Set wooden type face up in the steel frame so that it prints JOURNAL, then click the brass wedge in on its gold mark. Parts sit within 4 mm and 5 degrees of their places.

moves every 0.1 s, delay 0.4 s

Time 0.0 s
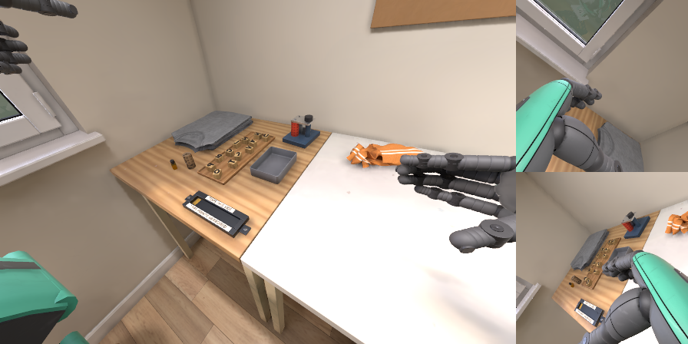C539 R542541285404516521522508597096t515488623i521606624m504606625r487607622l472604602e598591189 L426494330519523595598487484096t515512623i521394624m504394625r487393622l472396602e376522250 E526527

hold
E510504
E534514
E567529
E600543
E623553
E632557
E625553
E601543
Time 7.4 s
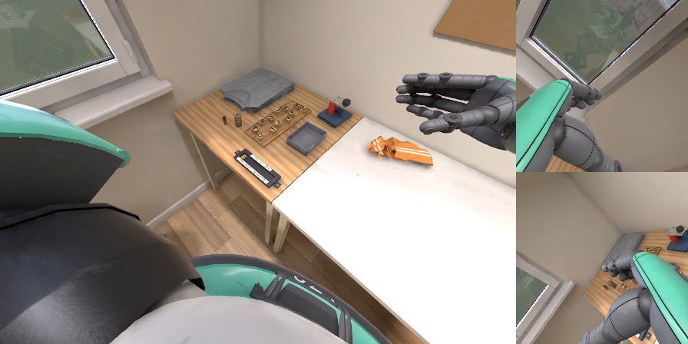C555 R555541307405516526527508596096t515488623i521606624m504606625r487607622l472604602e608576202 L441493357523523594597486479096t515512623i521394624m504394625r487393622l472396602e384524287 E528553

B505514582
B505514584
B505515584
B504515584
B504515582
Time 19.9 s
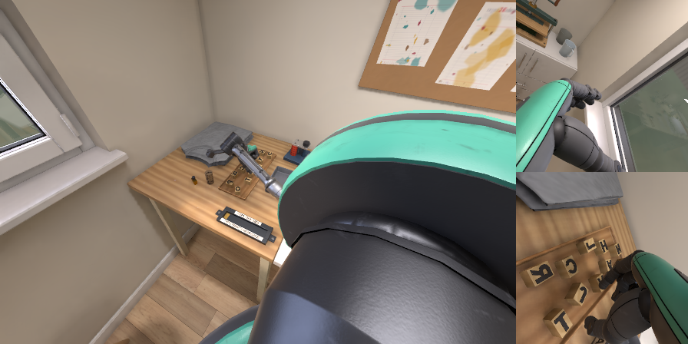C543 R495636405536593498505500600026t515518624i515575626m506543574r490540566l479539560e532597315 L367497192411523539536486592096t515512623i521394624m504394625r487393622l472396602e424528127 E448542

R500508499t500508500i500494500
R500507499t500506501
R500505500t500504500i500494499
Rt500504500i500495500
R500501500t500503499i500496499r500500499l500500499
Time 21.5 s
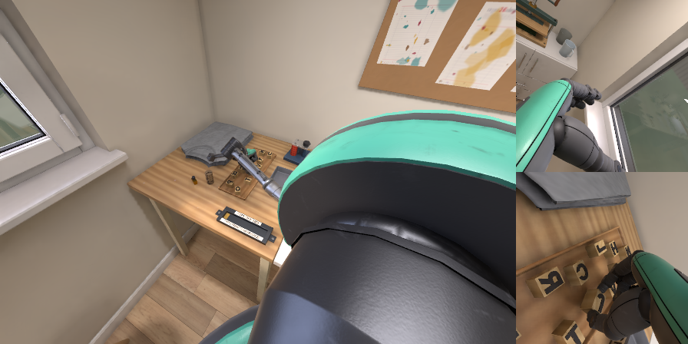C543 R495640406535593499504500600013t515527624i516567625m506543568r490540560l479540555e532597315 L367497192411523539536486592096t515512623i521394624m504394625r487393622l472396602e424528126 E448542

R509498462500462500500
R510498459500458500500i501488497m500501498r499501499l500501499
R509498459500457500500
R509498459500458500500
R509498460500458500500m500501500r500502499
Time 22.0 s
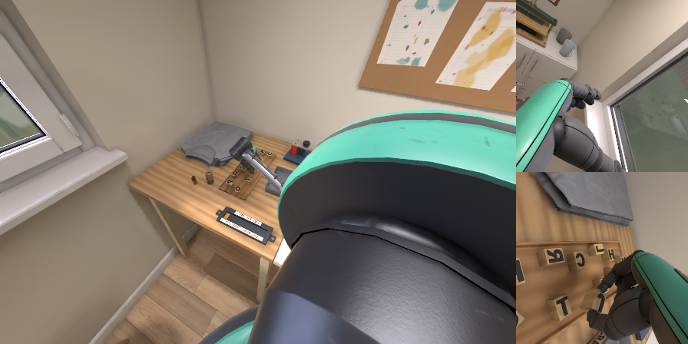C543 R497635395534593513465500594013t515527624i516567625m506544564r490541557l478541552e554599306 L367497192411524539536486592096t515512623i521394624m504394625r487393622l472396602e424528126 E448542

R510499461500458500500
R510499462500458500500
R510499462500458500500e534446507
R510500463500458500500e522458505
R510502463500458500500e510487492
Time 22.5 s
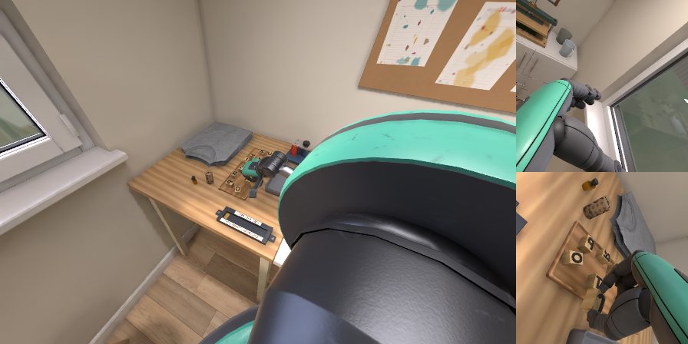C543 R501635373516593533409501541014t515527624i515567625m506545563r490542556l478542551e585583298 L367497192411523539536486592096t515512623i521394624m504394625r487393622l472396602e424528127 E448542

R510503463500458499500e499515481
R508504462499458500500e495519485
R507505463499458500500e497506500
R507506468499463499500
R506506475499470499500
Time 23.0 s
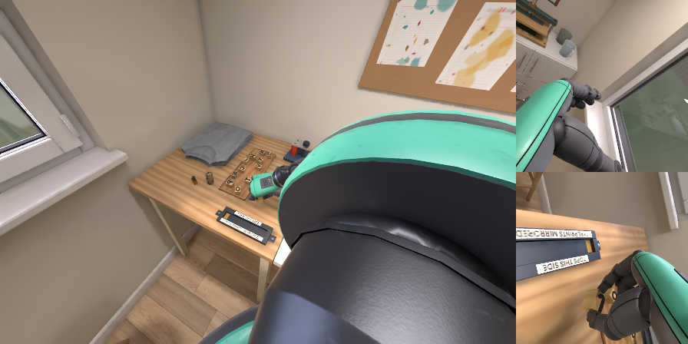C543 R505635352488593534406501465014t515527624i515567625m506545563r490543556l478542551e595570295 L367497192411523539536486592096t515512623i521394624m504394625r487393622l472396602e424528126 E448542

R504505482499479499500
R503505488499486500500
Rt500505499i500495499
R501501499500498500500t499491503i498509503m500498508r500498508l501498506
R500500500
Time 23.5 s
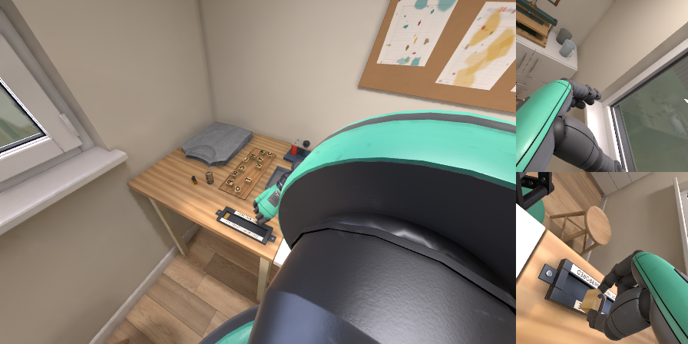C543 R508637335469593519447500415006t516532623i516561624m506545563r490543556l478542551e595570297 L367497192411523539536486592096t515512623i521394624m504394625r487393622l472396602e424528127 E448542

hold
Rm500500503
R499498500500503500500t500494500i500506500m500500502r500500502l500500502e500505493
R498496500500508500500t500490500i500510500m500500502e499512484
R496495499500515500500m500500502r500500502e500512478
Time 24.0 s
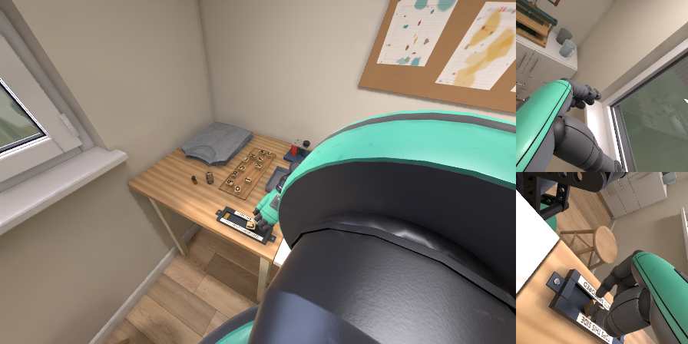C543 R509638332468593516455500411008t515530624i515564625m506543570r490541563l479540556e594570298 L367497192411523539536486592096t515512623i521394624m504394625r487393622l472396602e424528127 E448542

R493494499499522500500m500500502r500499501l500499501
R491495499499529500500m500501502e501509470
R490497499499534500500t500499500e495518459
R489499498500537500500e492519457
R488500499500537500500e489517461
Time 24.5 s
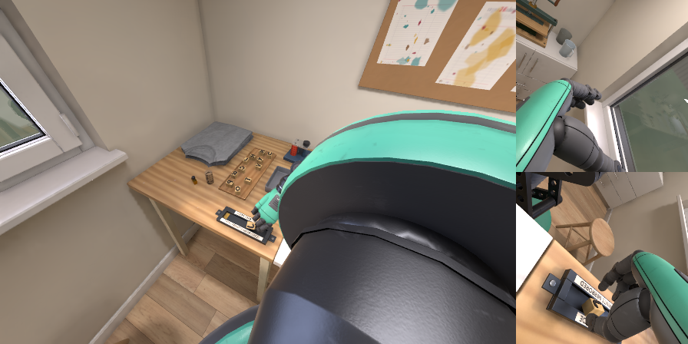C543 R507637332471593521441500419024t515520624i515574626m506543573r490541565l478540559e595574290 L367497192411523539536486592096t515512623i521394624m504394625r487393622l472396602e424528127 E448542

R487501499499537500500e484519462
R487501499499537500500e474524459
R488503499499534500500e474522465
R490504500499529500500e480516477
R493505500500521500500e487509487
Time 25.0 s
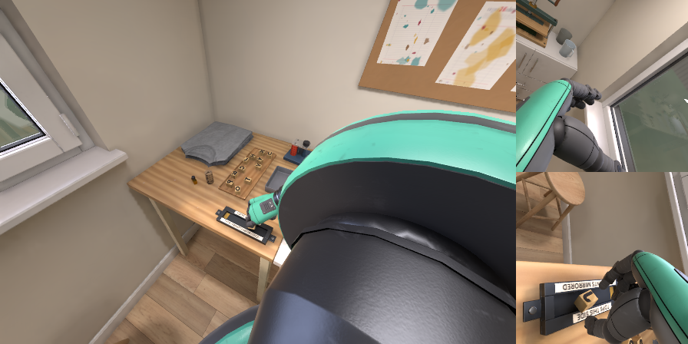C543 R502636333490594533405500470026t515519624i515575626m506544575r490540566l478539559e590583269 L367497192411523539536486592096t515512623i521394624m504394625r487393622l472396602e424528127 E448542

R496506501500514500500e491506491
R498504500500507500500e495503495
hold
R500500500
hold
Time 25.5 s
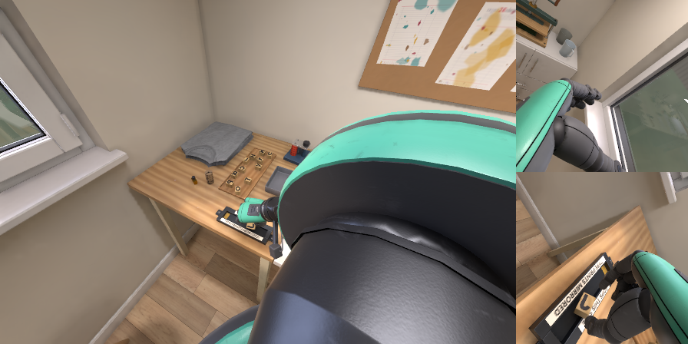C543 R497638333507594532402500522026t515519624i515575626m506544575r490540566l478539559e580591258 L367497192411524539536486592096t515512623i521394624m504394625r487393622l472396602e425528127 E448542

hold
R500503500
R500507501501499500500e505498505
R500509501e506497507
R500509502500499500500e503499506
R500508503
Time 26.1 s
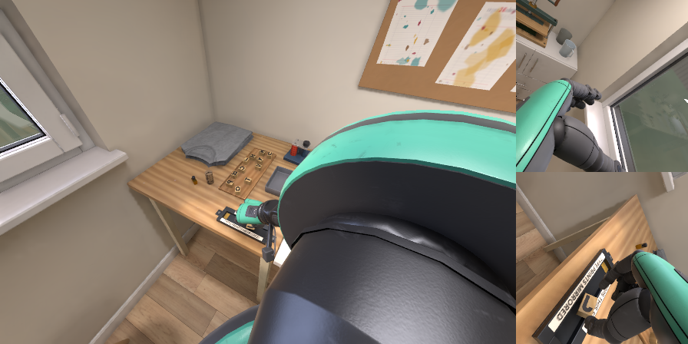C543 R497639333509594532403500526026t515519624i515575626m506544575r490540566l478539559e579591258 L367497192411523539536486592096t515512623i521394624m504394625r487393622l472396602e424528127 E448542

R501507504t500501500i500498500
R501505504t500505500i500495500
R501504503i500494500
R500503502t500504500i500494500
R500502502t500504500i500494500
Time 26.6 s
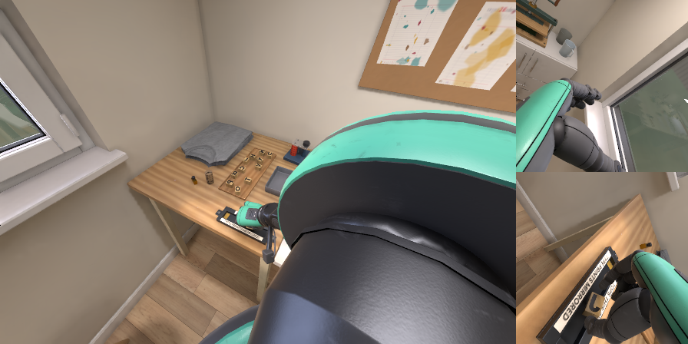C543 R497644334508594532403500524025t515519624i515575626m506544575r490540566l478539559e581591260 L367497192411523539536486592096t515512623i521394624m504394625r487393622l472396602e424528127 E448542

Rt500504500
Rt500501500i500499500
Rt500503499i501494498m500500499
Rt500508498i501489497m500500497r500501498l501501498
Rt501513497i502487496r500500497
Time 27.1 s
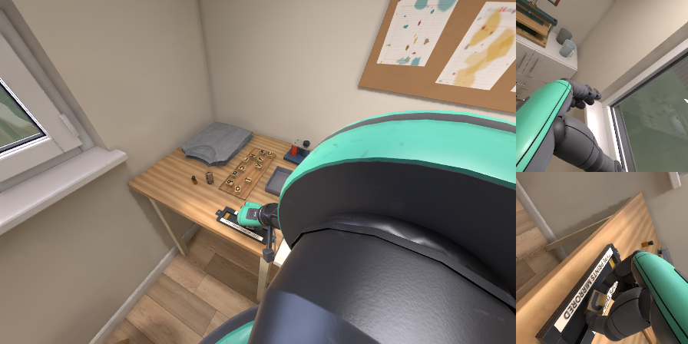C543 R497645335508594532403500524016t515525624i515567626m506544575r490540566l478539559e581591261 L367497192411523539536486592096t515512623i521394624m504394625r487393622l472396602e424528127 E448542

R500499499m500500497r500500497l501501497
R500498499t501513497m500500497r500500497
R499495498496500502500m500500497r500500497l500500498
R499493498491500503500m500500497r500500497l500500498
R499491499486500504500
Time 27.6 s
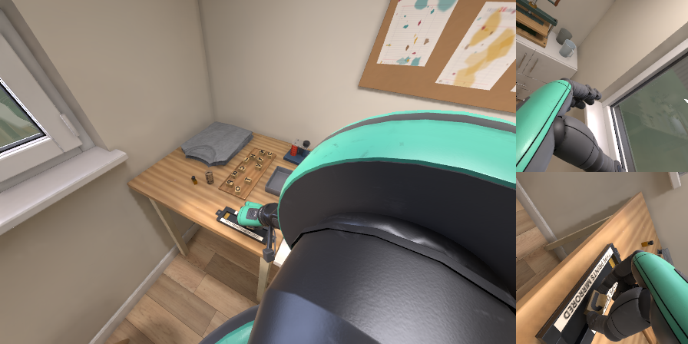C543 R497645335508594532403500524015t515525624i516565625m507544572r490540563l479540557e581591261 L367497192411523539536486592096t515512623i521394624m504394625r487393622l472396602e424528127 E448542

R500489501482500505500m500500497r500501497l500501498
R500488502481500505500e502501524
R500489503481500505500m500500497r500501498l500501498
R500490503481500505500
R500492503481500505500m500501498r500501498l500501498
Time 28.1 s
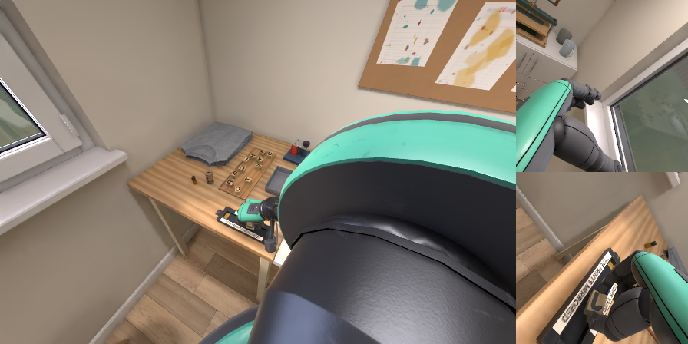C543 R497642333503599514403500524014t515525624i516565625m507544567r490540559l479540554e583590269 L367497192411523539536486592096t515512623i521394624m504394625r487393622l472396602e424528127 E448542

R500495503482500505500
R500496503484500505500
R500498503489500503500
R501499501495500501500
hold
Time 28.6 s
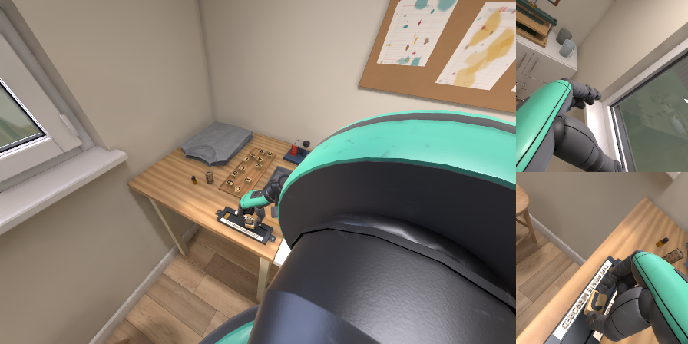C543 R497637334495598480403500524015t515525624i516565625m507545564r490542556l478542551e582591280 L367497192411523539536486592096t515512623i521394624m504394625r487393622l472396602e424528127 E448542

hold
R501500500500503500500
R502500500500508500500
R504501499500515500500
R507502498500523500500
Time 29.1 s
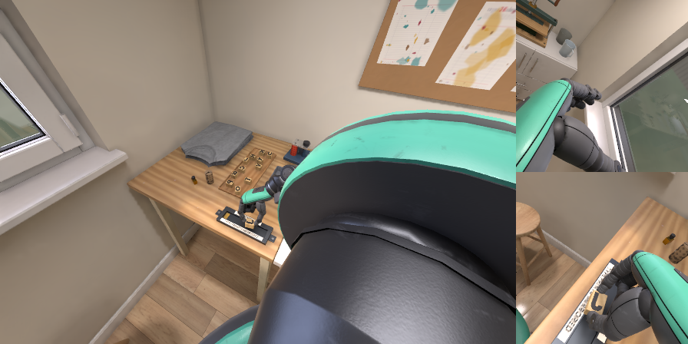C543 R497636334493595470403500524015t515525624i516565625m507545563r490542556l478542551e581592283 L367497192411523539536486592096t515512623i521394624m504394625r487393622l472396602e424528127 E448542

R510502497501532500500
R511502496501538500500t502513497m500500499r499501500e499494448
R512502496500541500500e504486454
R511502496500542500500e500486459
R510502495500542500500e489492458
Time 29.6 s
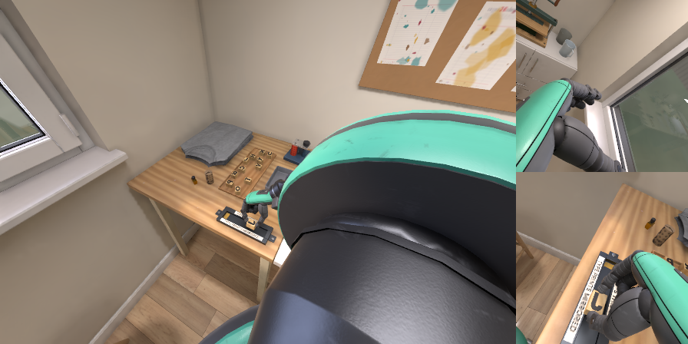C543 R499637333483595474417500555015t515525624i516565625m507545563r490542556l478542551e581592268 L367497192411523539536486592096t515512623i521394624m504394625r487393622l472396602e424528127 E448542

R509503495500542500500e478498457
R508503494500542500500e470502460
R507503494500541500500e467504467
R506503495500536500500e469505477
R505502497500529499500e476506487
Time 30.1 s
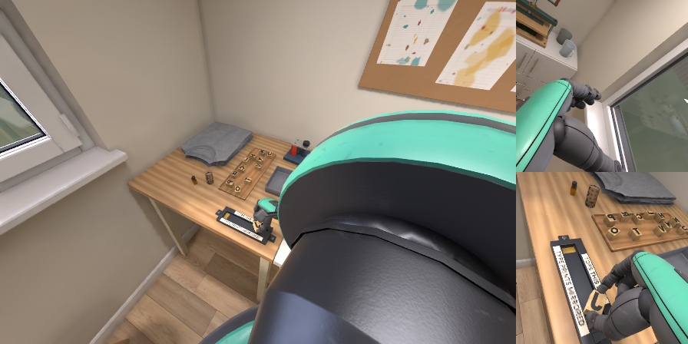C543 R504638332470595493479500598015t516525624i516565625m507545563r490543556l478542551e577587244 L367497192411523539536486592096t515512623i521394624m504394625r487393622l472396602e424528127 E448542

R503502498500521499500e486506497
R502502499500514500500e495505503
R501501500500507500500
hold
hold
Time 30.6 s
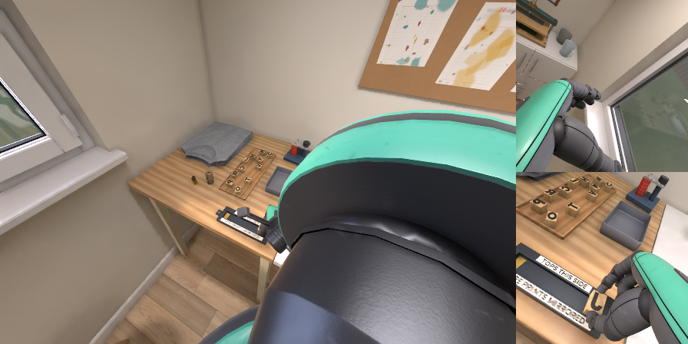C543 R507639331471595512538500592015t516525624i516565625m507545563r490543556l478542551e564590234 L367497192411524539536486592096t515512623i521394624m504394625r487393622l472396602e424528127 E448542

hold
R500502501499500499500e503502506
R501503503499501498500e503505510
R501504503499501498500e504505510
R500505502e506503509
R500505501e507501509
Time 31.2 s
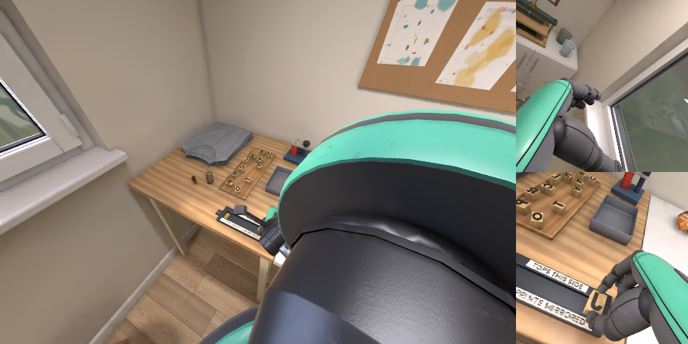C543 R508640331472595514544500590015t516525624i516565625m507545563r490543556l478542551e564591235 L367497192411523539536486592096t515512623i521394624m504394625r487393622l472396602e424528127 E448542

R500505500e508500508
R500506499e508500508
R500505500e508499509
R501505500e508499508
R501505500e509498508
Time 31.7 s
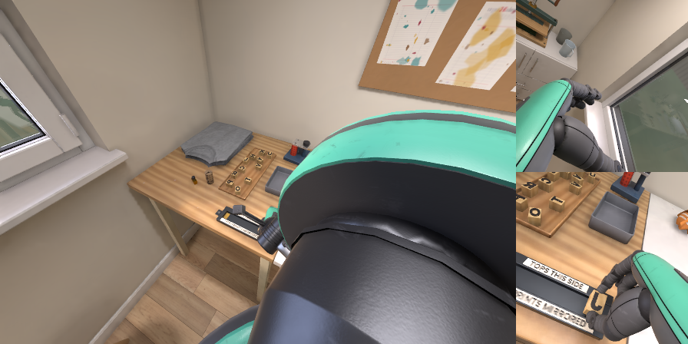C543 R508642332475596513545500589015t516525624i516565625m507545563r490543556l478542551e567592240 L367497192411523539536486592096t515512623i521394624m504394625r487393622l472396602e424528127 E448542

R502505499e509499508
R501503499e509498508
Rt501507499i501494499e508499508
Rt500499500i500499500e508498509
Ri500501500
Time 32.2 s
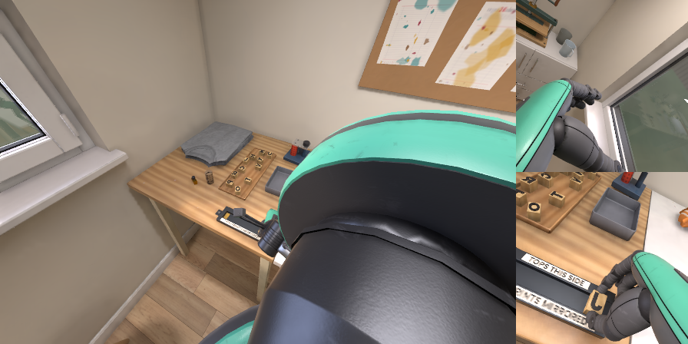C543 R508645332475596513545500589015t516525624i516565625m507545563r490543556l478542551e572591244 L367497192411523539536486592096t515512623i521394624m504394625r487393622l472396602e424528127 E448542

Rt500498500i500501500
Rt500498500i500502500
Rt500497500i500503500
Rt500495500i500506500m500499504r500500503l500498503
Ri500506500m500499506r500499504l500499503
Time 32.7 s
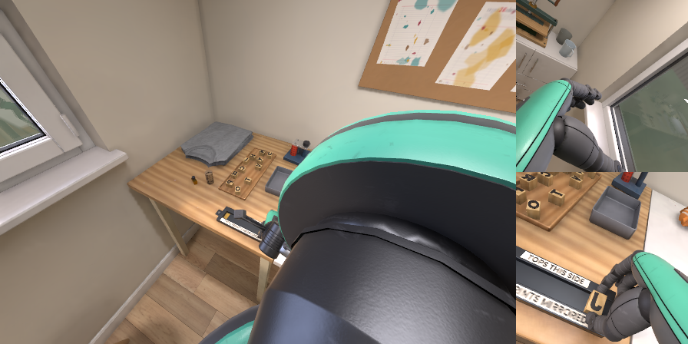C543 R508646332475596513545500589018t516523624i516567625m507545563r490543556l478542551e575591247 L367497192411523539536486592096t515512623i521394624m504394625r487393622l472396602e424528127 E448542

Rt499498500m500500506r500498507l501498506
R500499500i499502500m500500506l501500503
R500494500m500500505r500501503l500500503e505499505
R500488501m499499504r500500502l500500502e509498511
R497483506499498498500r500500502e510502521
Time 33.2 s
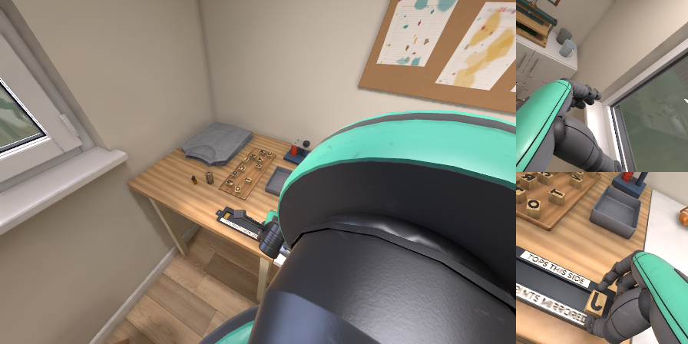C543 R508646332475596513545500589025t516518624i516573625m507544567r490542559l478541554e575591247 L367497192411523539536486592096t515512623i521394624m504394625r487393622l472396602e424528127 E448542

R493481512498497496500m500500501e507507533
R487482521497494493500r500499501l501500501e496516542
R483485529495492491500r500499501e484522548
R478489537494489488500l500499501e473525557
R473491543495487485500l500499501e467521564
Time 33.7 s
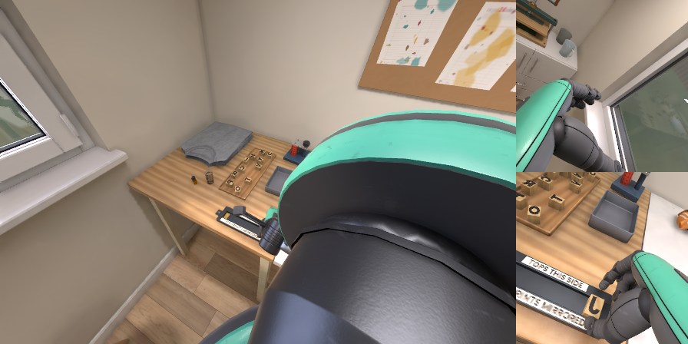C543 R508641333477597511543500590026t515518624i515575625m506543574r490541565l478540558e578592256 L367497192411523539536486592096t515512623i521394624m504394625r487393622l472396602e424528127 E448542

R471494545495486484500e463514564
R472497545496486484500e463505560
R472501544497486484500
R472503543498486484500
R475504538499488486500
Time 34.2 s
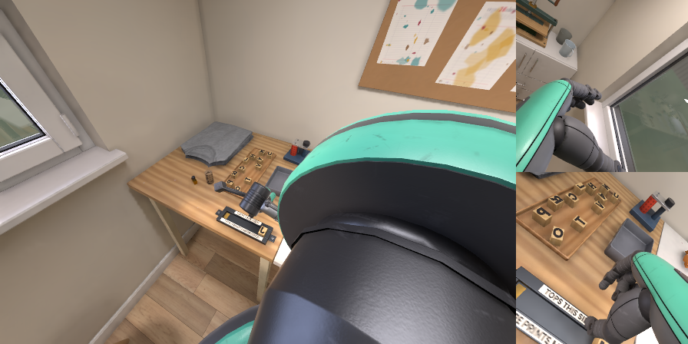C543 R498634351497600501526500597026t515518624i515575625m506544574r490540566l478539560e564602286 L367497192411523539536486592096t515512623i521394624m504394625r487393622l472396602e424528127 E448542

R479506531500490488500
R485507521501492492500
R490506513501495495500
R495504506
hold
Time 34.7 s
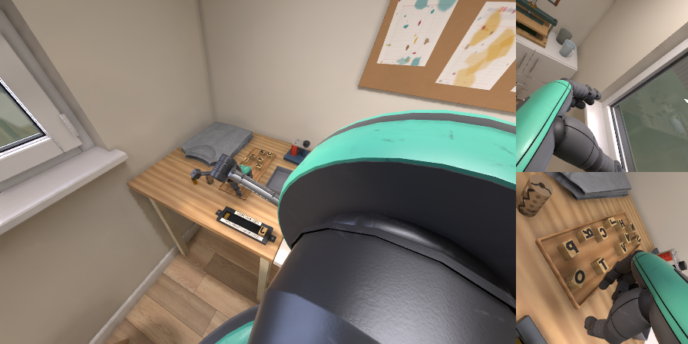C543 R486635373527596499503500600026t515518624i515575625m506544574r490540566l478539560e546600309 L367497192411524539536486592096t515512623i521394624m504394625r487393622l472396602e424528126 E448542

hold
hold
R500504502
R501509504
R500513503
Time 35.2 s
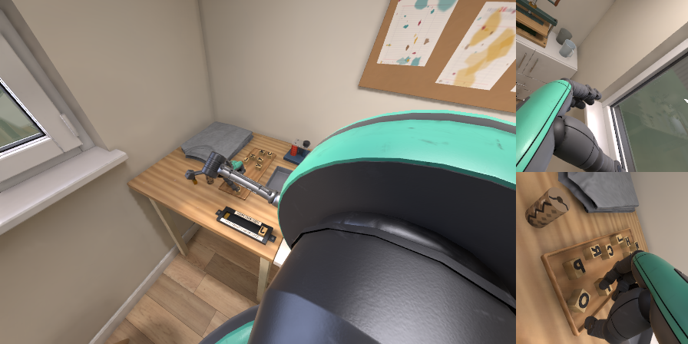C543 R483637378534594501497500600026t515518624i515575625m506544574r490540566l478539560e542599312 L367497192411523539536486592096t515512623i521394624m504394625r487393622l472396602e424528127 E448542

R500515501t500503500i500497500
R500513500t500508500i500495500
R501509500t500505500i500495500
R500505500t500504500i500495500
R500504500t500504500i500495500
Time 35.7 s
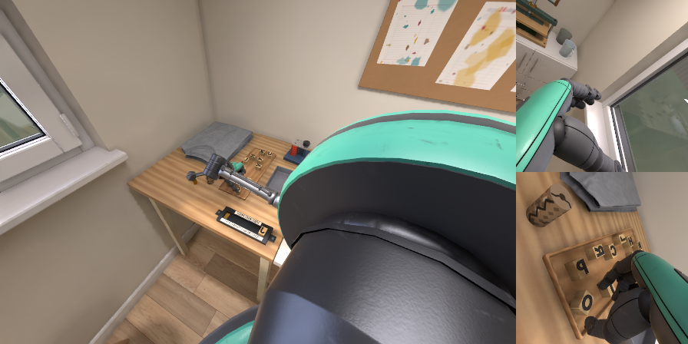C543 R483641380533594501497500600026t515518624i515575625m506544574r490540566l478539560e542600311 L367497192411523539536486592096t515512623i521394624m504394625r487393622l472396602e424528127 E448542

Ri500496500
Rt500502499i500497499
Rt501506498i501492498m500500498r500501498l501500498
Rt501511497i502488497m500500497r500500497
R500498500t501512497i502488497m500500497r500500497l501500497
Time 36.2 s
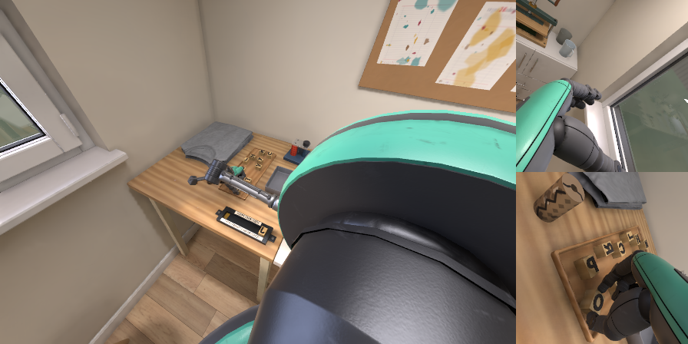C543 R483645380533594501497500600016t515525625i515568626m507544574r490540566l478539560e542600310 L367497192411523539536486592096t515512623i521394624m504394625r487393622l472396602e424528127 E448542

R500489500t501513497m500500497r500500497
R501479500500501500500m500500497r500500497l501500497
R502476496500502500500i501488497m500500497r500500497
R504479491500503500500m500500497r500500497l500500498
R509486481500506500500m500500497r500501497l500500498e507501496
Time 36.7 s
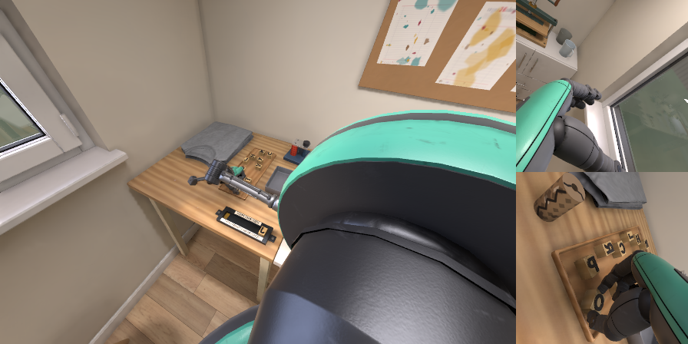C543 R483644380533594501497500600014t515526624i516566625m507544570r490540563l479539557e542600310 L367497192411523539536486592096t515512623i521394624m504394625r487393622l472396602e424528127 E448542

R513494470499510500500e510504490
R518498458499514499500m500500497r500501498l500501498
R522500449500517499500
R522500448500517499500
R521501452499515499500m500501499r500501499l500501499e501515455
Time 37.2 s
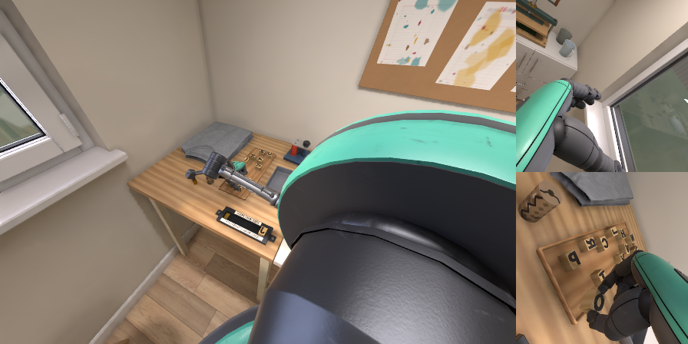C543 R486635371533594498506500600014t515526624i515566625m507544566r490541558l479539553e545600309 L367497192411523539536486592096t515512623i521394624m504394625r487393622l472396602e424528127 E448542

R520503456499514499500e490518439
R519507459499514499500e488514437
R515508467500511499500r499501499l500501500e492507452
R511507477500508499500e498502471
R506505487e500500486
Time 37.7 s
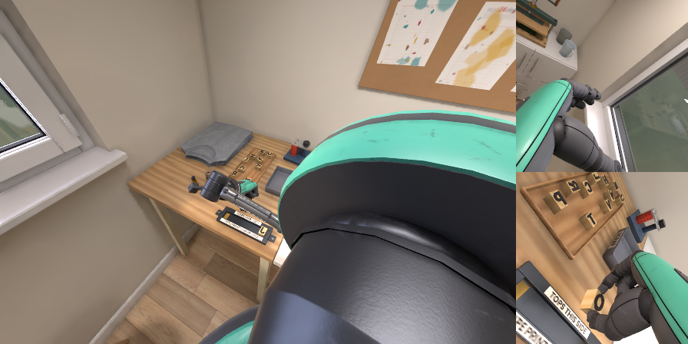C543 R497635346531595489533500594014t515526624i515566625m507545563r490542557l478541551e547607288 L367497192411523539536486592096t515512623i521394624m504394625r487393622l472396602e424528127 E448542

R502503495499502499500
hold
hold
hold
R501501500
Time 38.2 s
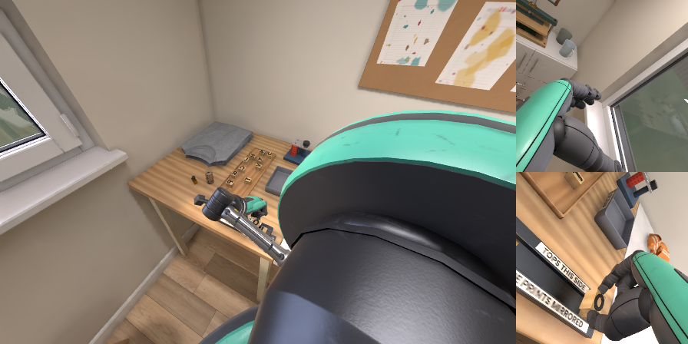C543 R502638335530594485545500589014t515526624i515566625m507545563r490542556l478542551e546609273 L367497192411523539536486592096t515512623i521394624m504394625r487393622l472396602e424528127 E448542

R503502501
R504504501
R503505501
R501505500
R500505500
R499505500
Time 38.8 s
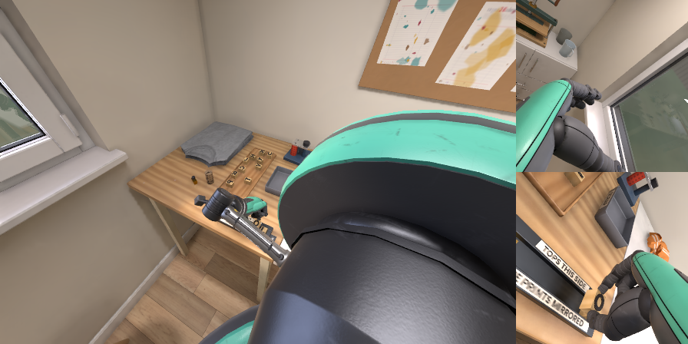C543 R502639335530594485545500589014t515526624i515566625m507545563r490542556l478542551e547609273 L367497192411523539536486592096t515512623i521394624m504394625r487393622l472396602e424528127 E448542

R499504500
R500504500
R500505500
R500505500
R501505499
